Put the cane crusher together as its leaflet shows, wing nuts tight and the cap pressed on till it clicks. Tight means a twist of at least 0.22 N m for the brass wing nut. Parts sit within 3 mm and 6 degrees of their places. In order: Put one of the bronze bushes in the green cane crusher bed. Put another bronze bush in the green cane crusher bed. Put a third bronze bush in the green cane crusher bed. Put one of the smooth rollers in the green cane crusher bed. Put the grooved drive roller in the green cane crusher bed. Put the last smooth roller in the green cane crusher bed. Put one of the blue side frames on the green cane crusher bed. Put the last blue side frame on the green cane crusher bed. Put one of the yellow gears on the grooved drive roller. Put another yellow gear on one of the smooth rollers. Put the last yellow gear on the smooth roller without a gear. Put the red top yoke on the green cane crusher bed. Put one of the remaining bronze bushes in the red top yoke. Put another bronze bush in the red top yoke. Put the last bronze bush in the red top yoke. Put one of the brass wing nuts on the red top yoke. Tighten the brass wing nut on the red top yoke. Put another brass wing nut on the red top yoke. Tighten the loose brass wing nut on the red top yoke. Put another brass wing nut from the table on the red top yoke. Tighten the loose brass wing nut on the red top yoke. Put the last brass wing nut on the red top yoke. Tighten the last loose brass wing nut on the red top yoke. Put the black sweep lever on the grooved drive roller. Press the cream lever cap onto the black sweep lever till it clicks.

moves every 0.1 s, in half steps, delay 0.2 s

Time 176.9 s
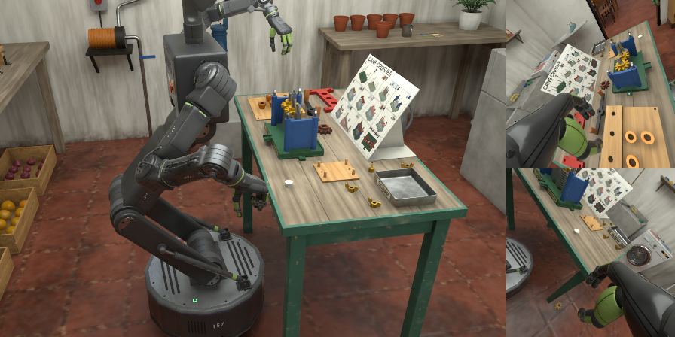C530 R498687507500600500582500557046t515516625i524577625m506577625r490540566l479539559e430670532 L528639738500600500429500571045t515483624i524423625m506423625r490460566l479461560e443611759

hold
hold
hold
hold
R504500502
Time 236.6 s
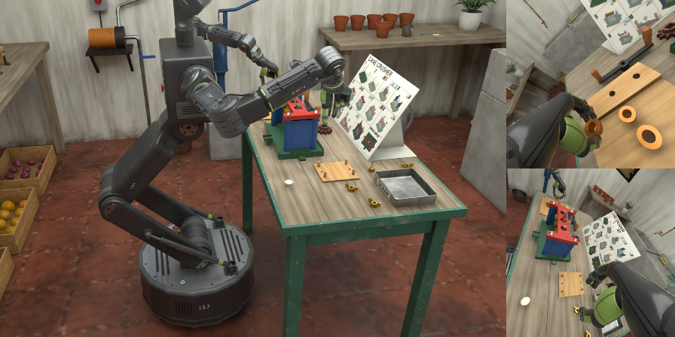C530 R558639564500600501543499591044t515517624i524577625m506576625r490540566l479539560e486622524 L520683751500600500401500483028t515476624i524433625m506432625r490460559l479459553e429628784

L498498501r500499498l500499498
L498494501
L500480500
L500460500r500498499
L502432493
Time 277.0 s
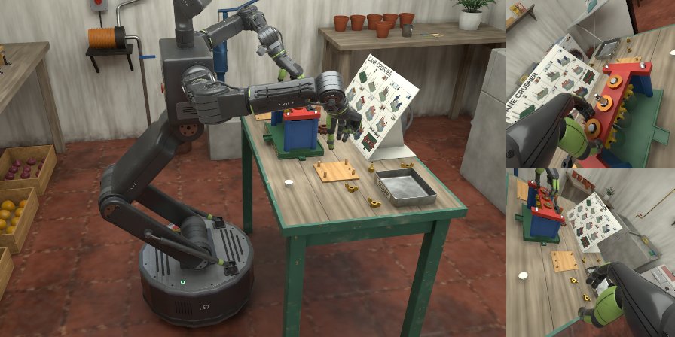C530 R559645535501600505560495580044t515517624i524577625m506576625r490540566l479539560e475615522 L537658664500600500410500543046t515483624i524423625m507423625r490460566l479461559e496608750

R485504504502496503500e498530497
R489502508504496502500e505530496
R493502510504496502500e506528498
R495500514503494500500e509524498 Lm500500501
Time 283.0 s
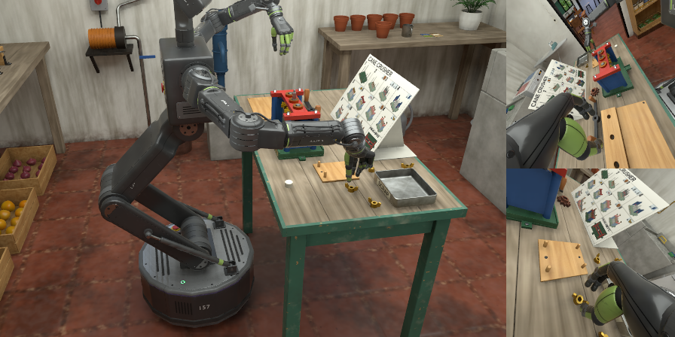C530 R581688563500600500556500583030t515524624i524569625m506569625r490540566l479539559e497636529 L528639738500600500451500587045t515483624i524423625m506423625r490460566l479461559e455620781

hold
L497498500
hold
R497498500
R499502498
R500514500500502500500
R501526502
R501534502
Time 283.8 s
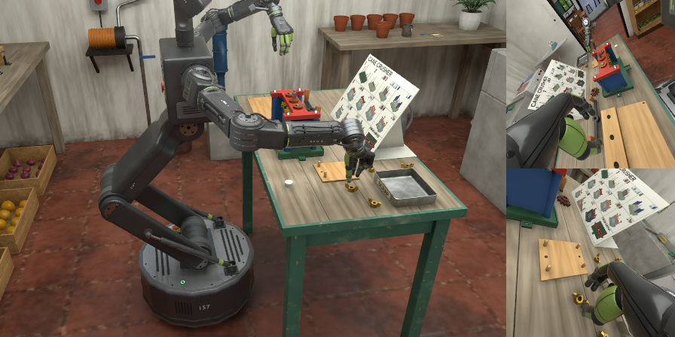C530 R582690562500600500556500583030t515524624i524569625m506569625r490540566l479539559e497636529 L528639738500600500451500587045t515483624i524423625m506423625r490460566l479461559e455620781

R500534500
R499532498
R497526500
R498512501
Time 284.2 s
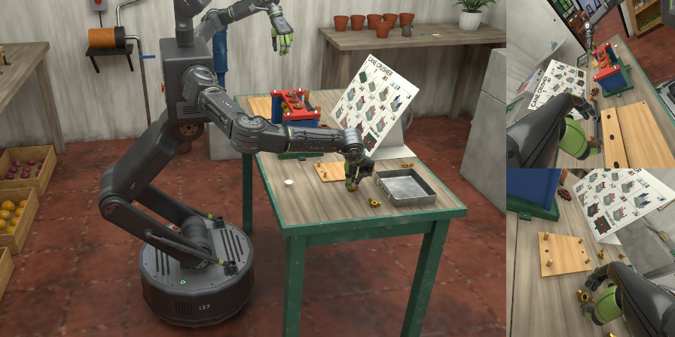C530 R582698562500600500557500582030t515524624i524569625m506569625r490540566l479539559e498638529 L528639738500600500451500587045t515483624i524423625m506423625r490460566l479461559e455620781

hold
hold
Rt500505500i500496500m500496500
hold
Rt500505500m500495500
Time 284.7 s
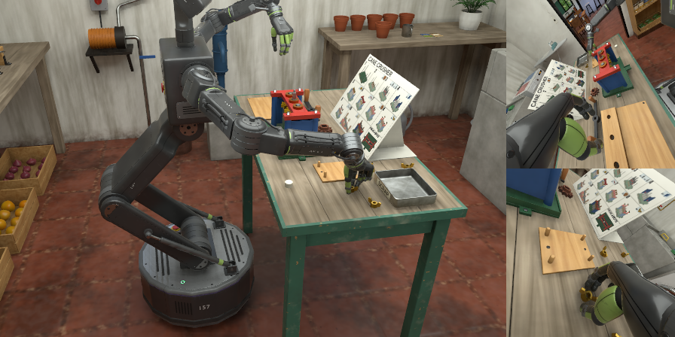C530 R582700562500600500557500582029t515525624i524569625m506569625r490540566l479539559e498639530 L528639738500600500451500587045t515483624i524423625m506423625r490460566l479461559e455620781

Rt500504500i500496500m500495500
Rt500504500i500496500m500496500
Ri500496500m500495500
Rt500504500i500496500m500495500
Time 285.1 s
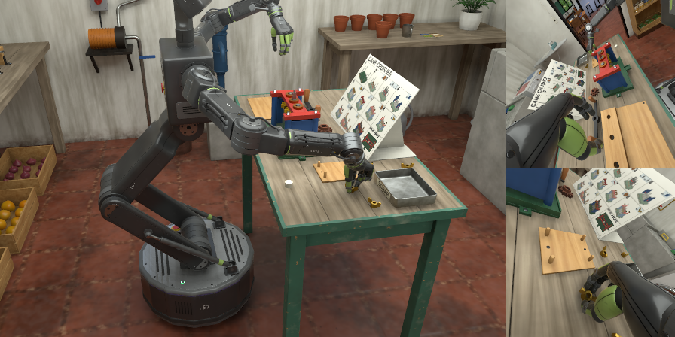C530 R582700562500600500557500582017t515531624i524563625m506562625r490540566l479539559e498639530 L528639738500600500451500587045t515483624i524423625m506423625r490460566l479461559e455620781

Rt500499500i500496500m500498500
Ri500498500m500501500
Rt500507498i499498499m500497498
R497496500t501514496i499497498m500494497r500500497l500500497
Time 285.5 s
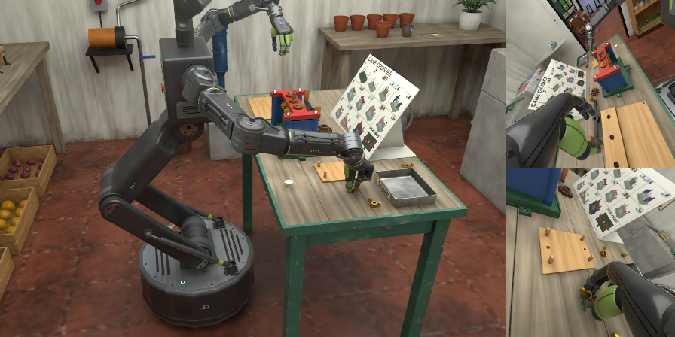C530 R582699562500600500557500582015t515530625i524560625m506560626r490540566l479539559e498639530 L528639738500600500451500587045t515483624i524423625m506423625r490460566l479461559e455620781

Ri499497499m500494498l501500497
R498488501t501509498m500496499r500500497
R498470501t501510497i499495498m500495498r500500497l501501497
R498452501i499494498r500500497
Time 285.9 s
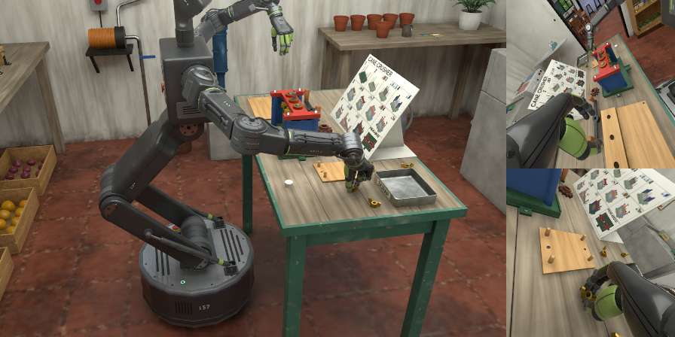C530 R582699562500600500557500582012t515534624i524562625m506560625r490540563l479539557e498638529 L528639738500600500451500587045t515483624i524423625m506423625r490460566l479461559e455620781

R498444501i499494498m500493497
R498452501t501511497r500500497l500500498
R498470501l500500498
Rr500501497l500500498
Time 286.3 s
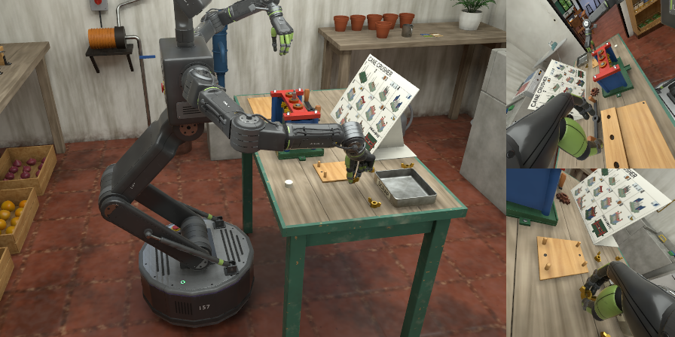C530 R582689562500600500557500582012t516533624i524561625m506559625r490540560l479540554e497636529 L528639738500600500451500587045t515483624i524423625m506423625r490460566l479461559e455620781

Rt500512496i499493498l500501498
hold
R498494501t500513496r499501499
R495478506l500501499
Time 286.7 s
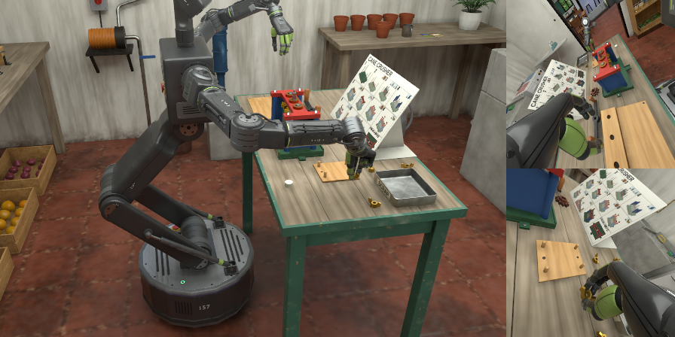C530 R582688562500600500557500582012t516533624i524561625m507559625r491541557l479541552e497636529 L528639738500600500451500587045t515483624i524423625m506423625r490460566l479461559e455620781

R490460517m499493497r499501499
R477448542t501514496r500502499e486482491
R465442566e486480491
R457438580i498493498
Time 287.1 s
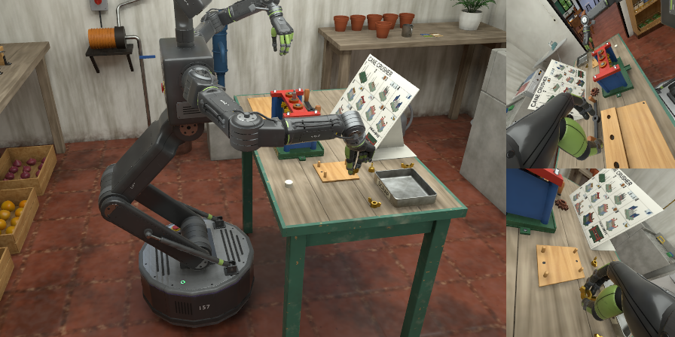C530 R580681567500600500557500582011t515534624i524561625m506559625r490542556l478542551e496634528 L528639738500600500451500587045t515483624i524423625m506423625r490460566l479461559e455620781

R457438582t501514495i498492497
R458438584
R457440582500502500500
R457440582
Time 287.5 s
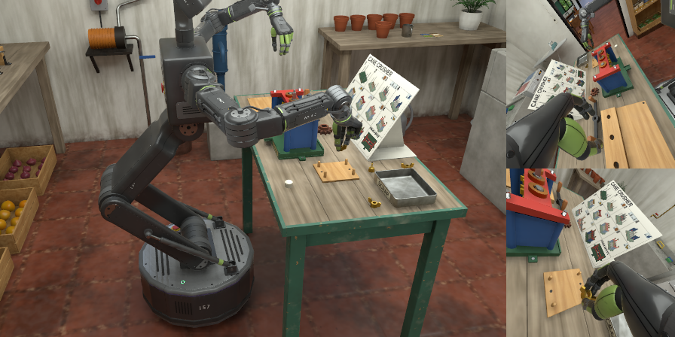C530 R571668584500600500557500582011t515534624i523561625m506559625r490543556l478542551e494631527 L528639738500600500451500587045t515483624i524423625m506423625r490460566l479461559e455620781

R457440582
R455442584
R455444586e538482524
R455448589e542474529
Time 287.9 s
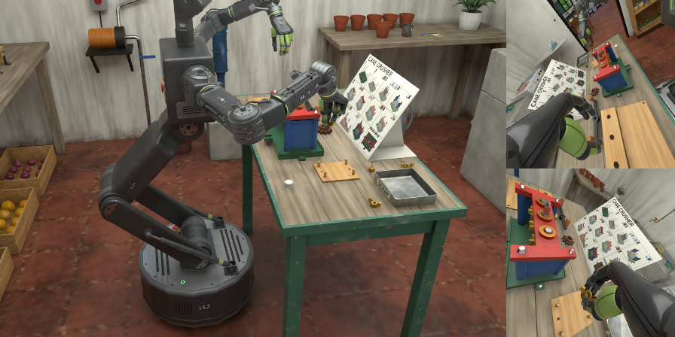C530 R561655602500600500557500582011t515534624i523561625m506559625r490543556l478542551e499629530 L528639738500600500451500587045t515483624i524423625m506423625r490460566l479461559e455620781

R455454589e544474532
R451462592500500500500e552478543
R451466592
R451472592
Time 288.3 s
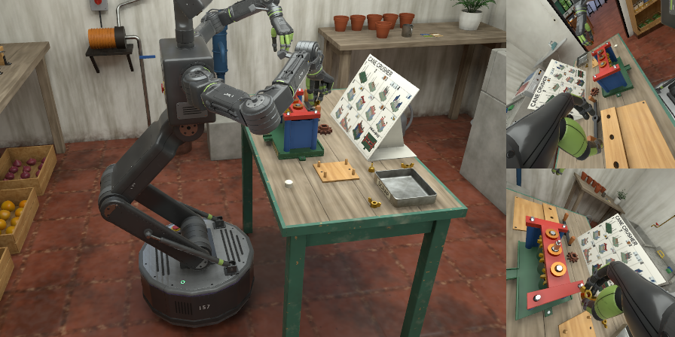C530 R551646622500600500557500582011t515534624i523561625m506559625r490543556l478542551e509624537 L528639738500600500451500587045t515483624i524423625m506423625r490460566l479461559e455621781

R451476594500502500500
R449482596t500514496i499492498
R449486596
R449488596e547462585
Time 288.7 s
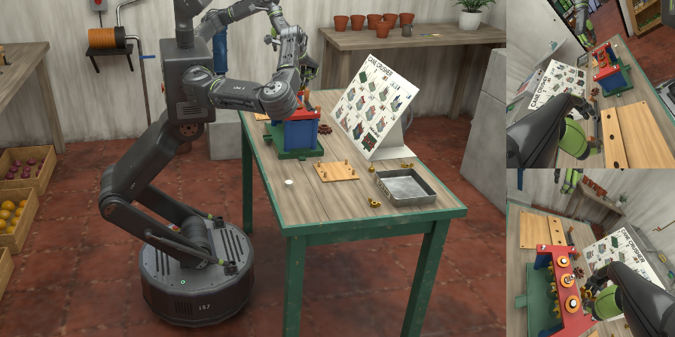C530 R540641643500600500558500582011t515534624i524561625m506559625r490543556l478542551e521618551 L528639738500600500451500587045t515483624i524423625m506423625r490460566l479461559e455621781

R449492596e540460590
R451498594502500499500
R453510588
R463534568
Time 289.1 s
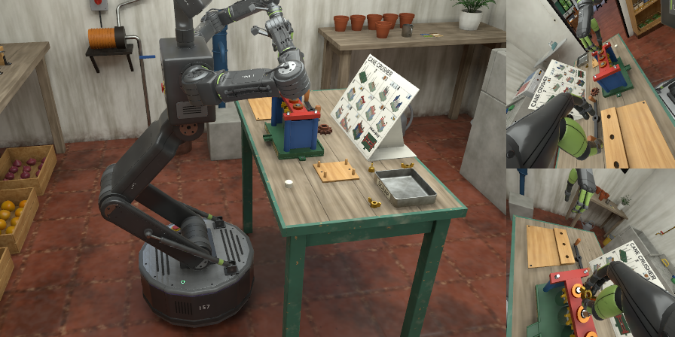C530 R529640664500600500558500582011t515534624i524561625m506559625r490543556l478542551e530610571 L528639739500600500451500587045t515483624i524423625m506423625r490460566l479461559e455621781

R475554544
R486556518
R492542503502500499500
R496520498
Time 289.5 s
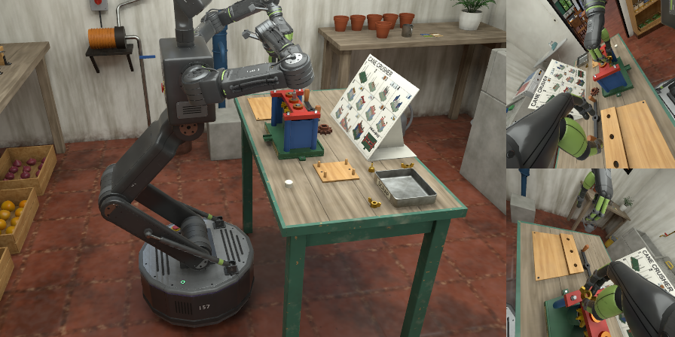C530 R523650676499600500557500582011t515534624i524561625m506559625r490543556l478542551e534612583 L528639739500600500451500587045t515483624i524423625m506423625r490460566l479461559e455621781

hold
hold
hold
hold
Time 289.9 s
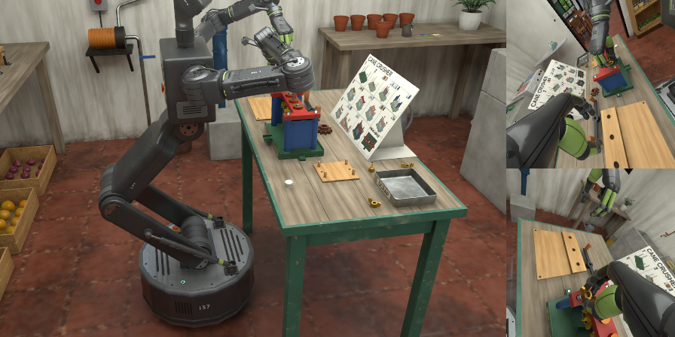C530 R523653676500600500557500582011t515534624i524561625m506559625r490543556l478542551e535614583 L528639738500600500451500587045t515483624i524423625m506423625r490460566l479461559e455621781

hold
R501498494
R502498493
hold
hold
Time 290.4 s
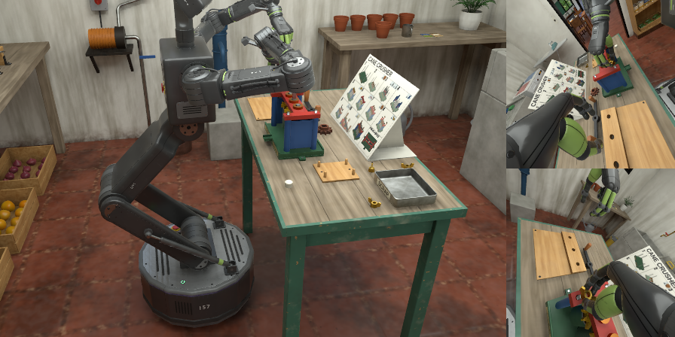C530 R523653675500600500557500582011t515534624i524561625m506559625r490543556l478542551e535614582 L528639739500600500451500587045t515483624i524423625m506423625r490460566l479461559e455621781

R492500499
R487504500
R489510498
R496512498
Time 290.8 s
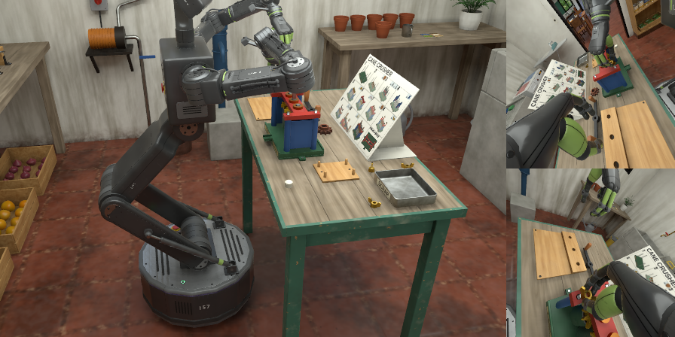C530 R522653675500600500557500582011t515534624i524561625m506559625r490543556l478542551e535614583 L528639739500600500451500587045t515483624i524423625m506423625r490460566l479461559e455621781

R498512497
R498510497
R498506497
hold
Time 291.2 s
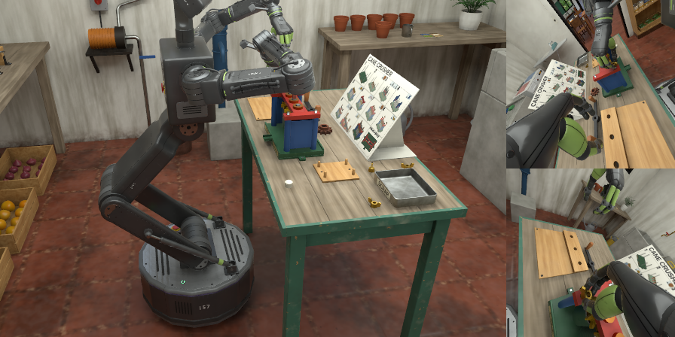C530 R522656675500600501557500582011t515534624i524561625m506559625r490543556l478542551e535616583 L528639739500600500451500587045t515483624i524423625m506423625r490460566l479461559e455621781

hold
Rt500507498i499496499m500496499
Rt500499500i500499500m500499500
Rt500498500i500502500m500502500
Rt500496500i500504500m500504500
Rt500490500i500510500m500511500r500499502l500499501
Rt500485500i500517499m500518499r500497503l501497503
Ri500512500m500513500r500498506l500499504
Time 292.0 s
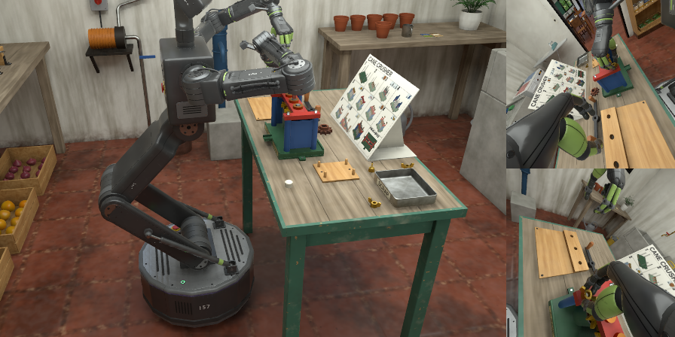C530 R522656675500600500557500582017t515531624i524564626m506562625r490543556l478542551e535616583 L528639739500600500451500587045t515483624i524423625m506423625r490460566l479461559e455621781

Ri500505500r500499504l500499503
Rl500500506
R499498498m500499500r500501504
R501496502
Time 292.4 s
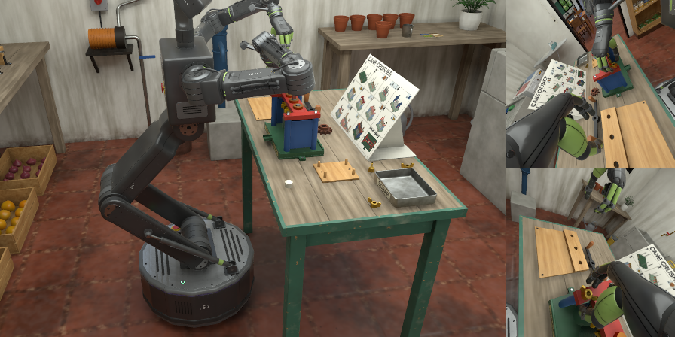C530 R522657675500600500557500582045t514517624i524577626m506577625r490541561l478540555e535616583 L528639739500600500451500587045t515483624i524423625m506423625r490460566l479461559e455621781

R504490509r500500502
R498490521r500500502
R485494534r500499501e502482543
R490496543e503484548
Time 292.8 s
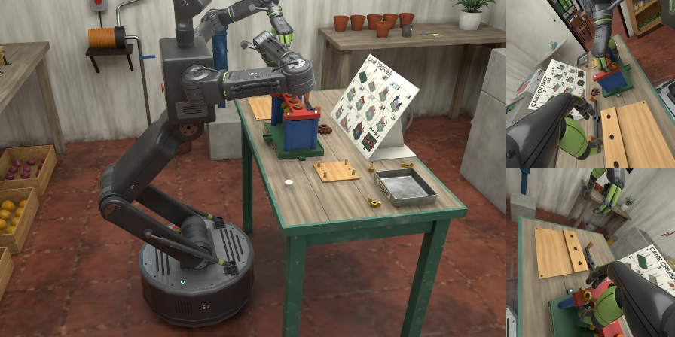C530 R523656677500600500557500582045t514517624i524576626m506576625r490541564l478540559e536615585 L528639738500600500451500587045t515483624i524423625m506423625r490460566l479461559e455621781

R508498544e502494546
R528500531e504508525
R546500511t501503500
R546498488t501505500
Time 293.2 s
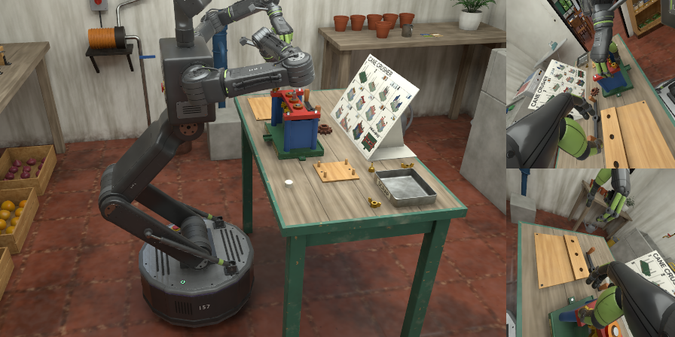C530 R523655686500600500557500582048t514514624i524576626m506576625r490540566l478540559e536614594 L528639739500600500451500587045t515483624i524423625m506423625r490460566l479461559e455620781

R536498465t499506500
R517498452t497505500
R493500448t495503500
R470500457t494500500
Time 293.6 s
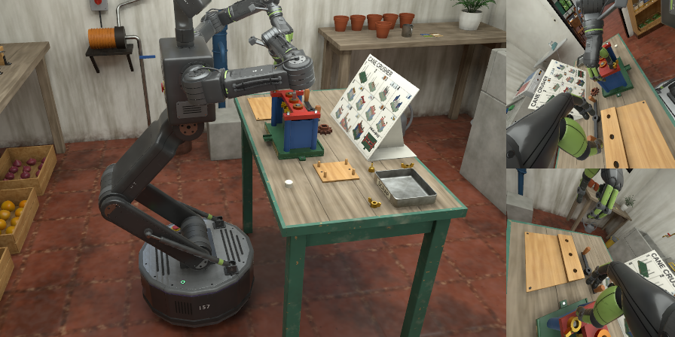C530 R531655684500600500558500582043t519519625i524576626m506576625r490540566l478540559e536616587 L528639739500600500451500587045t515483624i524423625m506423625r490460566l479461559e455620781

R454500475t495496500
R450498503t498495500
R456498528t500494500
R477498542t503495500
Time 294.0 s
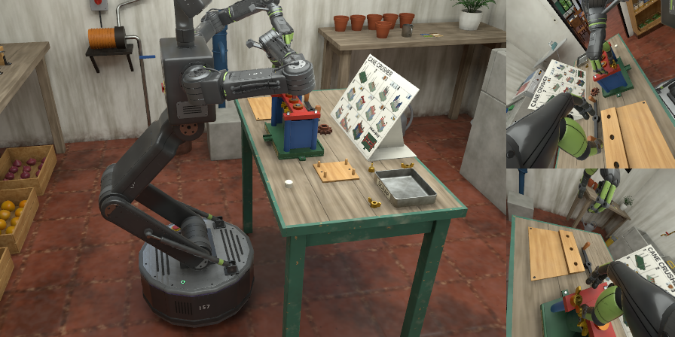C530 R525656677500600501558499582039t512522624i524576626m506576625r490540566l478540559e536615584 L528639738500600500451500587045t515483624i524423625m506423625r490460566l479461559e455620781

R503500548t505496500e502488549
R526500538t506499500e501496532
R543498518t505503500
R547498492t503506500
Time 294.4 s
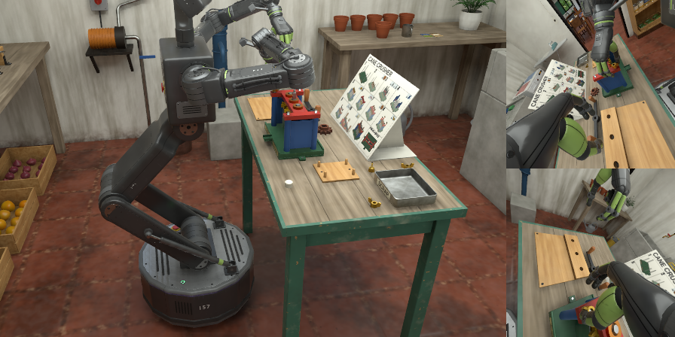C530 R522656686500600500557500582049t513512624i524576626m506576625r490540566l478540559e536614594 L528639739500600500451500587045t515483624i524423625m506423625r490460566l479461559e455620781

R542500469t501507500
R522500453t497507500
R498500447t493504500
R475500454t492500500
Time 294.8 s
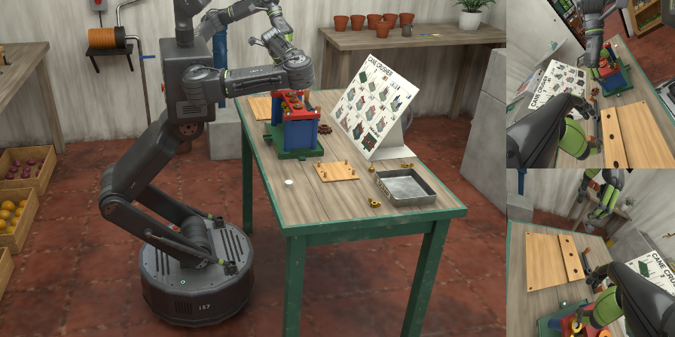C530 R531656684500600501558500582044t522517624i524576626m506576625r490540566l478540559e536616587 L528639739500600500451500587045t515483624i524423625m506423625r490460566l479461559e455620781

R457500470t492496500
R449498496t496494500
R454498522t499494501
R471500542t501494501
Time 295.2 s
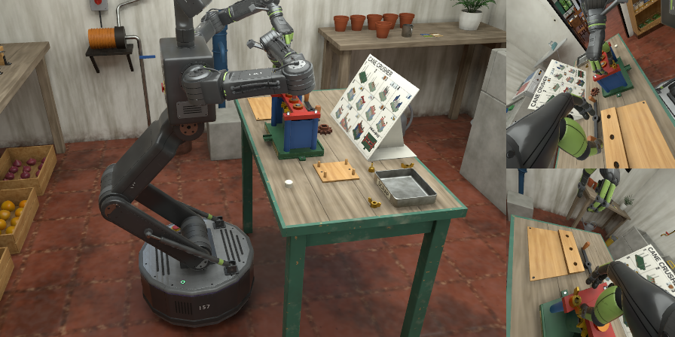C530 R526656677500600501558499582039t512522624i524576626m506576625r490540566l478540559e535616584 L529639738500600500451500587045t515483624i524423625m506423625r490460566l479461559e455620781

R496500548t504496501e503490550
R522500539t505499500
R541498522t506502500
R547498500t504505500
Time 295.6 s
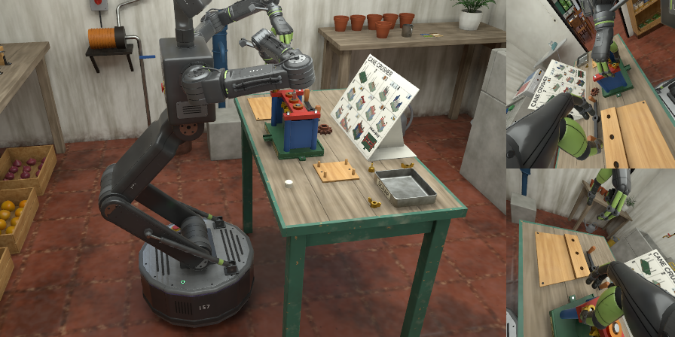C530 R522656685500600500557500582049t511512625i524576626m506576625r490540566l478540559e536614593 L528639739500600500451500587045t515483624i524423625m506423625r490460566l479461559e455621781

R544500475t502508500
R528500457t498507500
R506500445t494505499
R480500450t492501500
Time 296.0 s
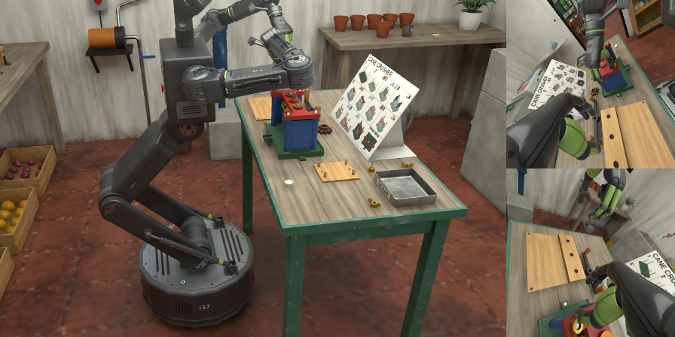C530 R530656685500600500558500582045t522517625i524576626m506576625r490540566l478540559e536616588 L528639739500600500451500587045t515483624i524423625m506423625r490460566l479461559e455621781

R458500464t492497500
R450500490t495494500
R453498518t498494500
R469498538t500494500e504484552
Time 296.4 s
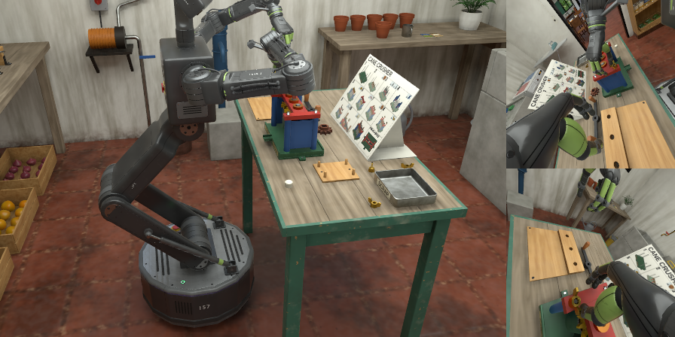C530 R526656677500600501558499582039t513523624i524576626m506576625r490540566l478540559e535616583 L529639738500600500451500587045t515483624i524423625m506423625r490460566l479461559e455621781

R490498547t503495501
R516498541t505498501
R538500527t506502501
R546500505t505505500
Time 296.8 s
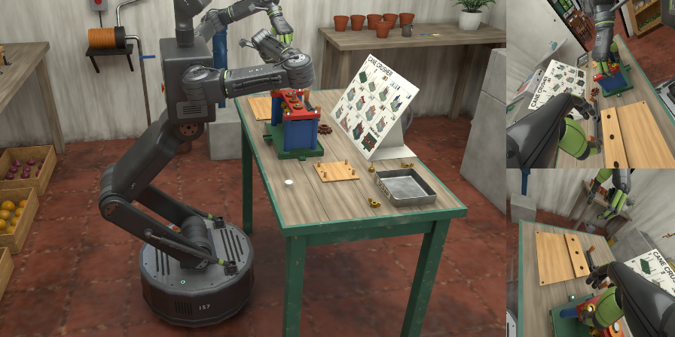C530 R521656685500600500557500582049t510512624i524576626m506576625r490540566l478540559e536614593 L528639739500600500451500587045t515483624i524423625m506423625r490460566l479461559e455621781

R546500481t502508500
R532500459t498508499
R510500447t495506499
R486500448t493502499
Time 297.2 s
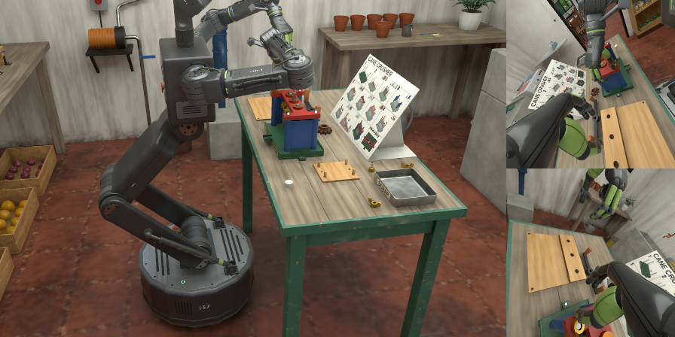C530 R530656685500600500558500582046t521516625i524576626m506576625r490540566l478540559e536616589 L528639739500600500451500587045t515483624i524423625m506423625r490460566l479461559e455621781

R463500460t492498500
R451498484t494495501
R450498513t498494501e501480532
R464498535t501494501e504484549
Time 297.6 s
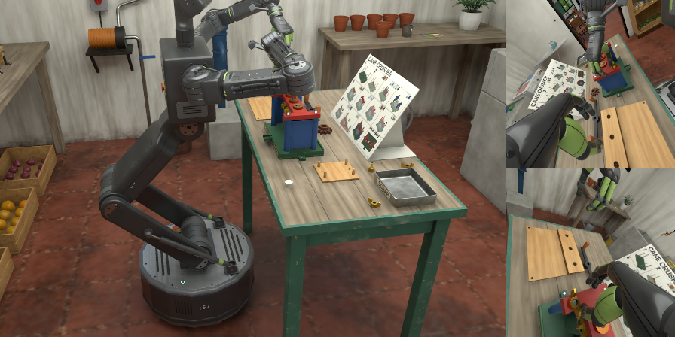C530 R527657677500600501558499582039t513523623i524576626m506576625r490540566l478540559e535616583 L529639738500600500451500587045t515483624i524423625m506423625r490460566l479461559e455621781

R486500545t503495501e504492555
R511500542t505498500e503498540
R533498528t506501500e503508520
R540498510t505504500e501508502
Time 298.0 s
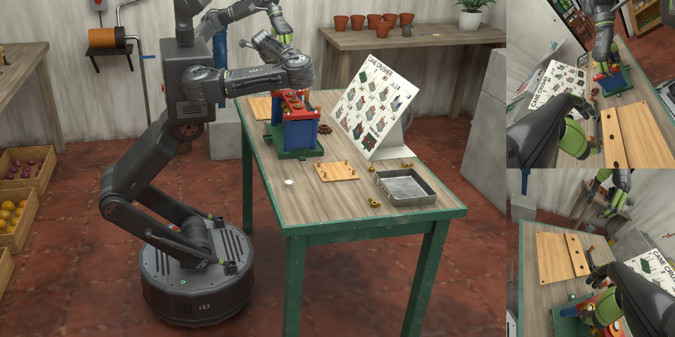C530 R521657684500600500557500582048t511513625i524576626m506576625r490540566l478540559e536614593 L528639739500600500451500587045t515483624i524423625m506423625r490460566l479461559e455621781

R534498495t503508500e500506490
R523498490t499511500
R514498492t494513499
Rt493514499
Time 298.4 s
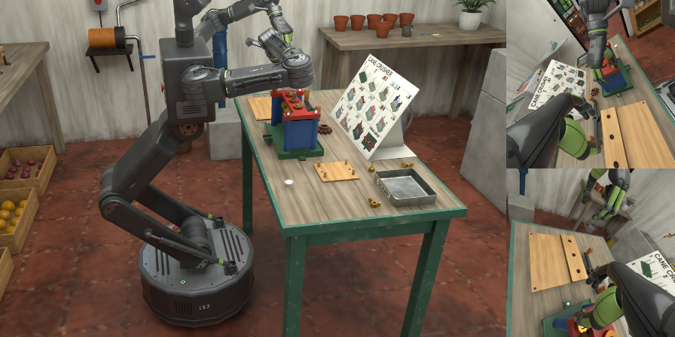C530 R527657687499600500557500582053t523508625i524576626m506576625r490540566l478540559e536615592 L528639738501600500451500587045t515483624i524423625m506423625r490460566l479461559e455620781

Rt491515499
Rt490516499
Rt489518498
Rt488519498
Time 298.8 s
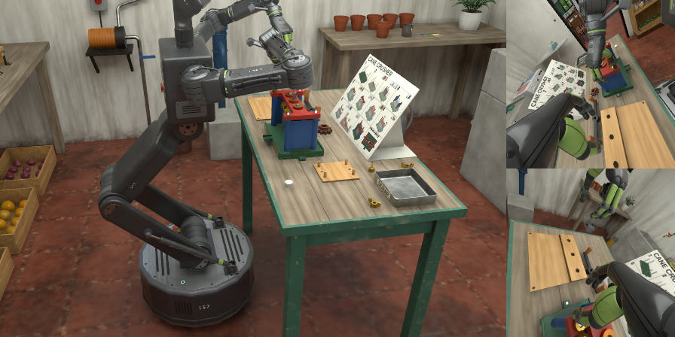C530 R527657686499600500558500582051t524510625i524576626m506576625r490540566l478540559e536615592 L528639738501600500451500587045t515483624i524423625m506423625r490460566l479461559e455620781

Rt486519497
Rt485518497
Rt484518496
Rt484517496
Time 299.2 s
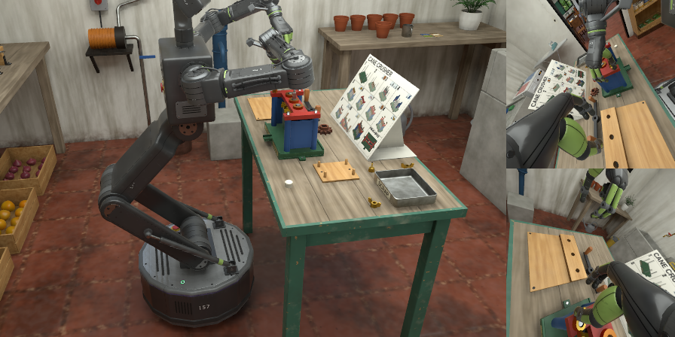C530 R527657686499600500558500582046t521515625i524576626m506576625r490540566l478540559e536615592 L528639738501600500451500587045t515483624i524423625m506423625r490460566l479461559e455620781

Rt484517496
hold
Rt485517495
Rt484517495
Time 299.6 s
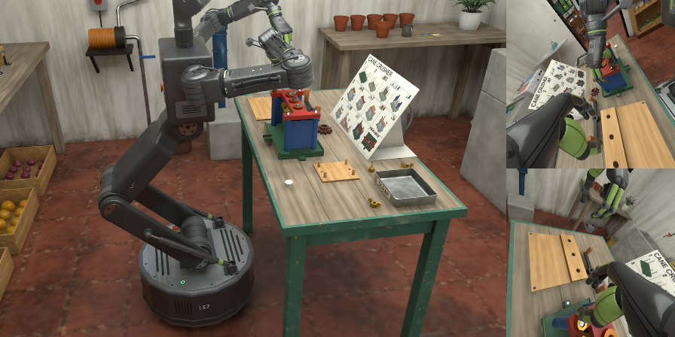C530 R527657686499600500558500582045t518517624i524576626m506576625r490540566l478540559e536615592 L528639739501600500451500587045t515483624i524423625m506423625r490460566l479461559e455620781

hold
Rt484516495
hold
R512496499t484516495
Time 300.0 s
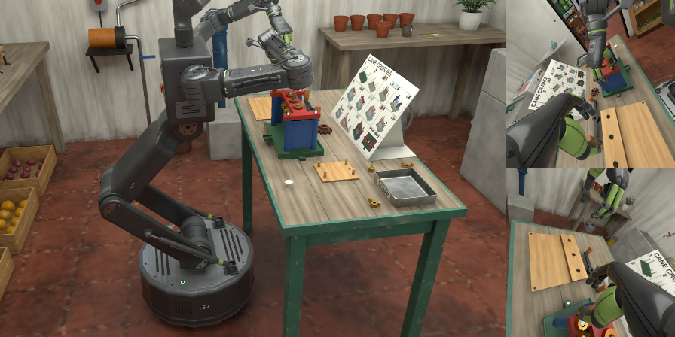C530 R527657686499600500558500582044t517518624i524576626m506576625r490540566l478540559e536615592 L528639738501600500451500587045t515483624i524423625m506423625r490460566l479461559e455620781

R501496504
R492494506
R486490501
R488478497t492509497
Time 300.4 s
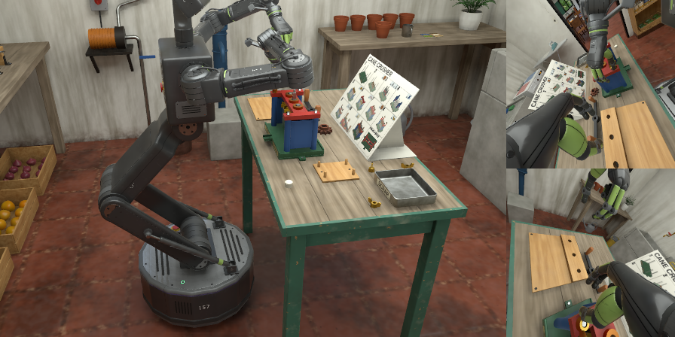C530 R525657687499600500558500581040t511521623i524576626m506576625r490540566l478540559e536615594 L528639738501600500451500587045t515483624i524423625m506423625r490460566l479461559e455620781

R494460492t494504499i500499500m501499500
R504448469t495497501i500501500m501500500
R513446438500498500500t509488504
R521458412500496500500t513486504i500501500m500501500
